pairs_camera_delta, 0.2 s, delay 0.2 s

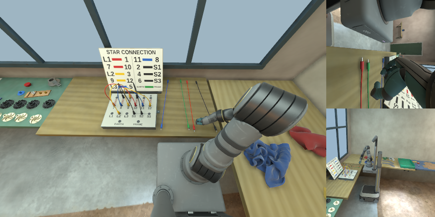R 221 66 656, -24 -1 97, -91 35 -22, 14, tips 14 21 90, 14 58 91, 5 37 63. Base. Head 0 57. Camera 664, 0 -54 -84

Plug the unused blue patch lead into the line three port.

position x=-106 y=-7 z=+20 rotation rx=-2.2 ry=-13.6 rz=-21.8 grip=+1 thumb thumb_x=+0 thumb_y=+0 thumb_z=+0 index index_x=+0 index_y=+0 index_z=+0 middle middle_x=+0 middle_y=+0 middle_z=+0 | base forward=+0 left=+0 turn_left=+0.0 | head pan=-0.1 tilt=+0.0
